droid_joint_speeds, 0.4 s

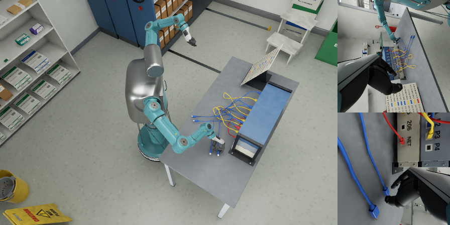R joints 70 55 -93 99 18 -81 59, 515 -427 827, -10 -61 -78, 99 -16 0, 14, tips 16 26 124, 15 67 125, 7 43 74. L joints 94 94 -54 118 124 -68 -74, 412 348 1192, 64 1 -76, -1 100 0, 15, tips 15 -26 124, 15 -68 125, 6 -44 74. Torso joints 298. Base. Camera 260 -1094 2526, -5 52 -85, 100 -4 -9

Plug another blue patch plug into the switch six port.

[0.01, -0.04, -0.10, -0.07, -0.01, 0.05, 0.08, 0.85, 0.000, 0.000, 0.000, 0.000, 0.000, 0.000, 0.000, 0.000, 0.000, 0.00, 0.00, 0.00, 0.00, 0.00, 0.00, 0.00, 0.84, 0.000, 0.000, 0.000, 0.000, 0.000, 0.000, 0.000, 0.000, 0.000, 0.001, 0.000, 0.000, 0.000]
